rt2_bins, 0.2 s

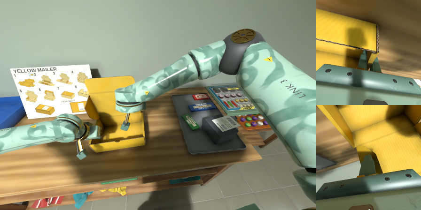R 559 23 161, 65 6 -76, 7 99 13, 0. L 515 220 42, 40 -3 -92, 6 100 0, 9. Base. Head -13 42. Camera 174 -18 514, 72 -16 -68, -22 -98 0

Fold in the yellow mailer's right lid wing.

0 117 115 128 150 145 132 255 128 128 128 128 128 128 255 128 128 128 128 128
